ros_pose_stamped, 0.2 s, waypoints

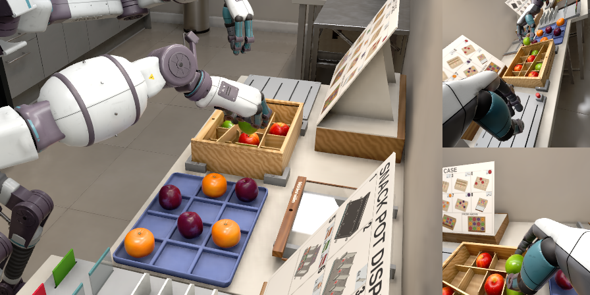R 891 29 932, 3 59 -81, 100 -7 -1, 25, tips 21 26 153, 22 88 155, 9 56 79. L 745 435 961, 0 0 -100, -71 71 0, 16, tips 22 -40 153, 34 -76 155, 9 -76 154. Base. Camera 1154 -966 1459, -27 82 -50, 95 31 -1
right_pose: {position: {x: 0.8914, y: 0.0289, z: 0.9318}, orientation: {x: -0.696, y: -0.648, z: -0.223, w: 0.214}}
right_gripper: {position: 0.0254}
right_thumb: {thumb_x: 0.0214, thumb_y: 0.0262, thumb_z: 0.1531}
right_index: {index_x: 0.0221, index_y: 0.0885, index_z: 0.1547}
right_middle: {middle_x: 0.0087, middle_y: 0.0557, middle_z: 0.0789}
left_pose: {position: {x: 0.7452, y: 0.4354, z: 0.9606}, orientation: {x: 0.381, y: -0.924, z: 0.001, w: 0.001}}
left_gripper: {position: 0.0156}
left_thumb: {thumb_x: 0.0216, thumb_y: -0.0401, thumb_z: 0.1529}
left_index: {index_x: 0.0338, index_y: -0.0759, index_z: 0.1547}
left_middle: {middle_x: 0.0090, middle_y: -0.0763, middle_z: 0.1545}
base: {forward: 0.0000, left: 0.0000, turn_left: 0.000}

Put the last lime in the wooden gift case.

right_pose: {position: {x: 0.9007, y: 0.0724, z: 0.9309}, orientation: {x: -0.749, y: -0.586, z: -0.242, w: 0.192}}
right_gripper: {position: 0.0104}
right_thumb: {thumb_x: 0.0224, thumb_y: 0.0379, thumb_z: 0.1511}
right_index: {index_x: 0.0239, index_y: 0.0768, index_z: 0.1528}
right_middle: {middle_x: 0.0087, middle_y: 0.0549, middle_z: 0.0795}
left_pose: {position: {x: 0.7454, y: 0.4353, z: 0.9606}, orientation: {x: 0.381, y: -0.924, z: 0.002, w: 0.001}}
left_thumb: {thumb_x: 0.0216, thumb_y: -0.0402, thumb_z: 0.1529}
left_index: {index_x: 0.0338, index_y: -0.0758, index_z: 0.1547}
left_middle: {middle_x: 0.0095, middle_y: -0.0769, middle_z: 0.1545}
base: {forward: -0.0001, left: 0.0000, turn_left: 0.000}
